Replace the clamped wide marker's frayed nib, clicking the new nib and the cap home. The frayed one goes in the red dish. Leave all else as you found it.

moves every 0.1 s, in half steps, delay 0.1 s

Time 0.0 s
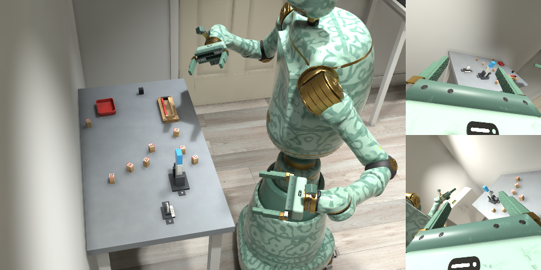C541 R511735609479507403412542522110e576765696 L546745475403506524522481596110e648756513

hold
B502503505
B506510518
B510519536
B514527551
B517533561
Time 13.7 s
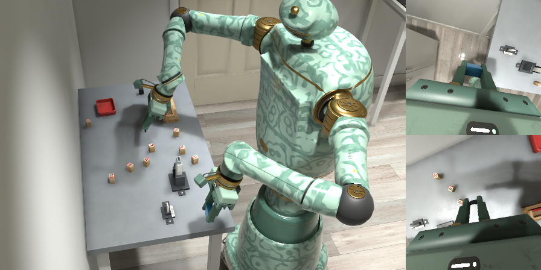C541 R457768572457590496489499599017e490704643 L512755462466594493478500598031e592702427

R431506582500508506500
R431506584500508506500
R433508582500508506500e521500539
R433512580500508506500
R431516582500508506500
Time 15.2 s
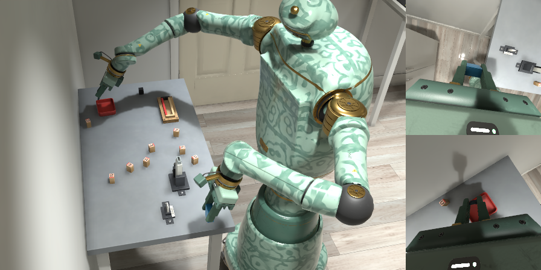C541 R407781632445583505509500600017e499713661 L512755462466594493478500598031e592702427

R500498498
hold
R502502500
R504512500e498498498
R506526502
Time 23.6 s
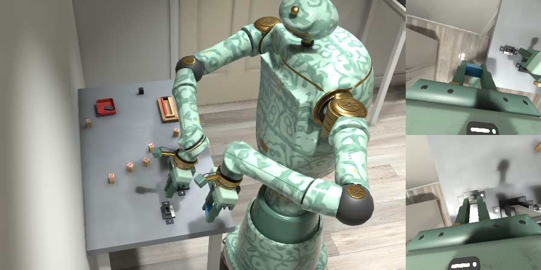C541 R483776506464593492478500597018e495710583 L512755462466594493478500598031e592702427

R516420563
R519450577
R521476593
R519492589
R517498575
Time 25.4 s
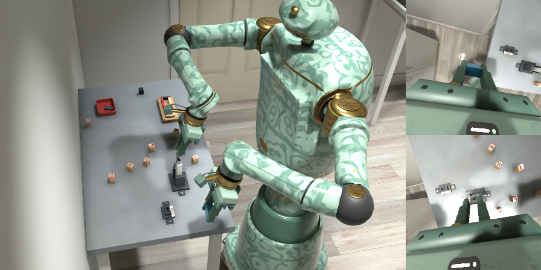C541 R489765533465593492478500598018e487702606 L512755462466594493478500598031e592702427

R502510500
R502512500
R500512500
R500510500
R502506500
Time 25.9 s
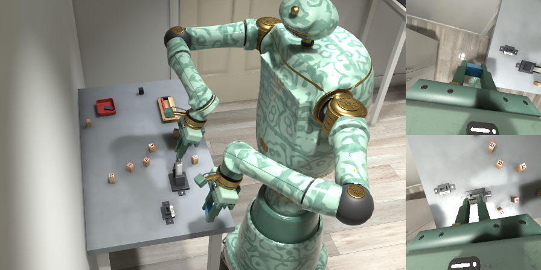C541 R489768533465593492478500598018e487704606 L512755462466594493478500598031e592702427

hold
hold
R502504500
R502510500
R502514500
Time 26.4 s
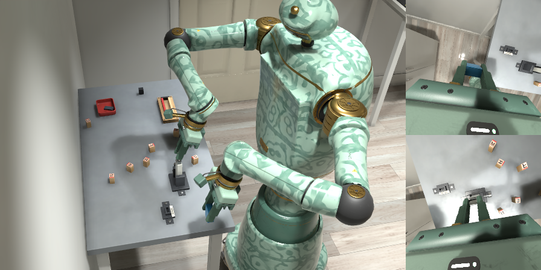C541 R489770533465593492478500598018e487705606 L512755462466594493478500598031e592702427

R502516500
R502520500
R502524500
R502526500
hold
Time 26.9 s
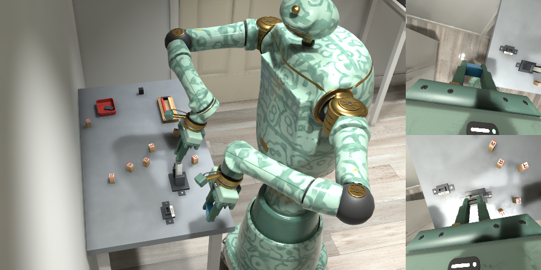C541 R489770533463593492478500598018e487705605 L513755462466594493478500598031e592702427

hold
R502518500
R502510500
R502504500
R502496500
hold
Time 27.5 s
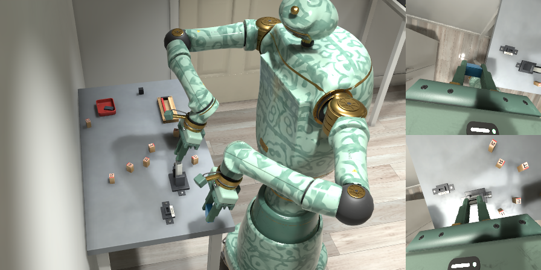C541 R489770533464593492478500598018e487705605 L512755462466594493478500598031e592702427

hold
hold
hold
R502496500500500500522
hold
hold
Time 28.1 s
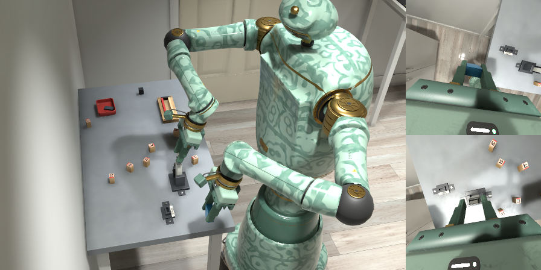C541 R489770533465593492478500598040e487705606 L512755462466594493478500598031e592702427

L500500500
R502498500 L498500502
R506484502 L495500516
R510470506 L491498536
R505456524 L480498563
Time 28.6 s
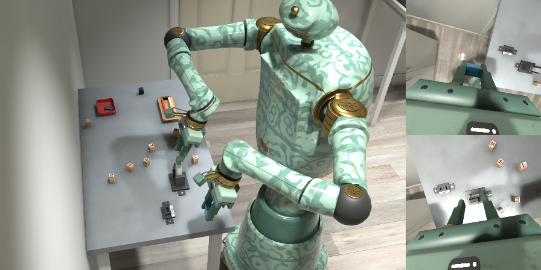C541 R490767533465593492478500598040e487704606 L511755464466594493478500598031e591702427

R496448548 L471500587
R479462573 L466500601
R465482589 L466498605e402492543
R457494595 L466498605
R455494594 L466498603
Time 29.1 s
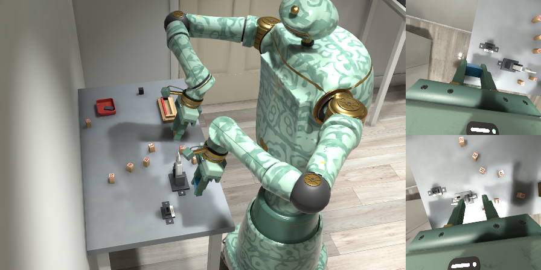C541 R484758553465593492478500598040e487697628 L502755492466594492478500598031e564700437

R457494593 L466500603
R457492595 L466498605
R457494593 L466498603
R461494585500500500500 L466498601
R472494563 L469502597
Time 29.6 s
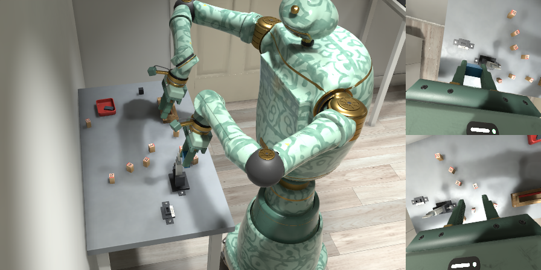C541 R473757576465593492478500598040e493697650 L494755517467594492478500598031e545700453

R481496539 L473506587
R491498518 L482520559
L491532530
L498540510
L500542500
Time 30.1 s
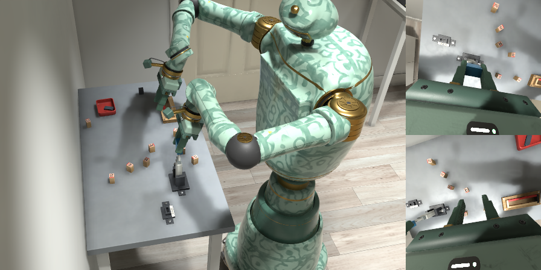C541 R469756583465593492478500597040e498698660 L488760534466594492478500598031e534703470

L500534498
L500524500
L502520500
L502516500
L502510500
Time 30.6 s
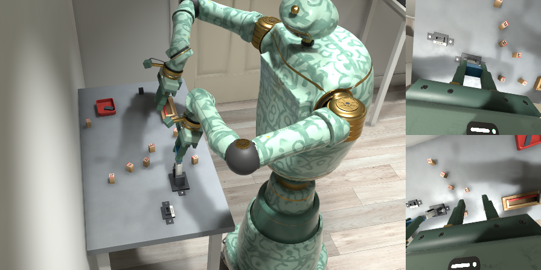C541 R470756583465593492478500598040e498698659 L488768534466594493478500598031e534709471

hold
hold
hold
L500504500
L500510500
L500514500
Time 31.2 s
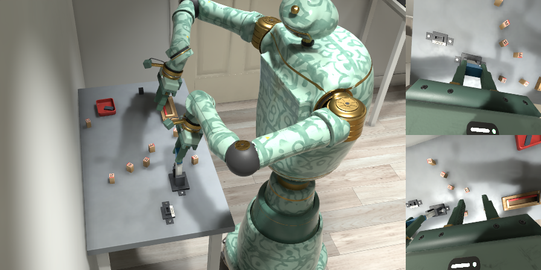C541 R470756583465593492478500598040e498698659 L488770534466594493478500598031e534710471

L502516500
L502520500
L502524500
L500524500
hold
L500518500
L500510500
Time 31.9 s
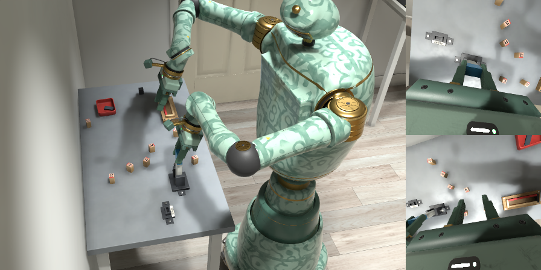C541 R470756583465593492478500598040e498698659 L488771533466594492478500598031e535711471

L500502500
L500496500
L500494500
hold
hold
L502494500500500500530
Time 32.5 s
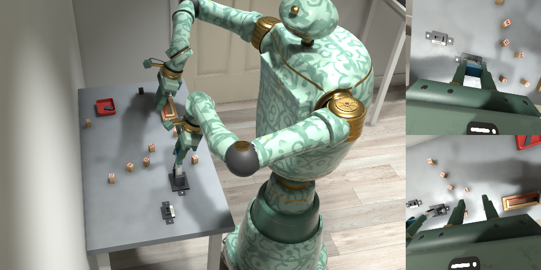C541 R469756583465593492478500598040e498698659 L488771533466594492478500598031e534710471

hold
hold
L502500500
R500500500 L502492502500500502500
L508478502
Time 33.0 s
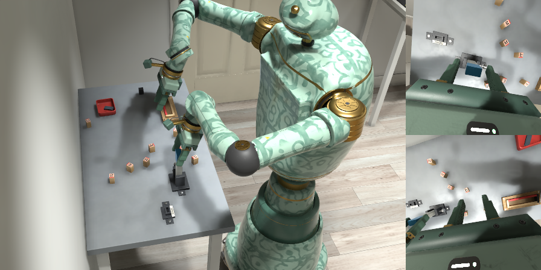C541 R469756583465593492478500598040e498698659 L488769534466594492478500598061e534709471

L516456501500500506500
L526430497498500510500
L534416489496500510500
L539412477498500510500
L535426473498500510500
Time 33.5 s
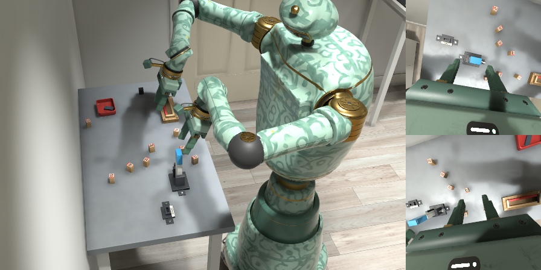C541 R469756583465593492478500598040e498698659 L496751531458590491478499598061e537697466

L527448479498500506500
L514470489
hold
L502498498
hold
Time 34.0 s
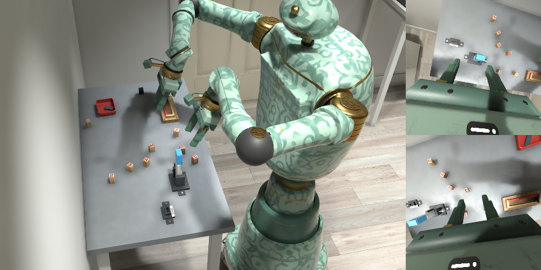C541 R469756583465593492478500598040e498698659 L499744528456589490478500598061e539692463

hold
hold
hold
hold
hold
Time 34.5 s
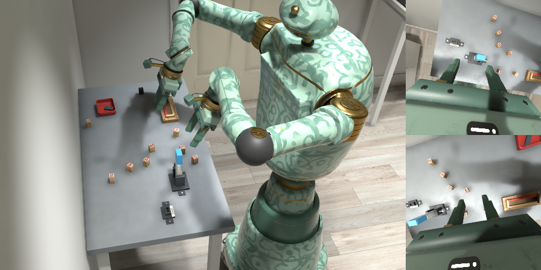C541 R469756583465593492478500598040e498698659 L499744528456589490478500598061e539692463

hold
hold
hold
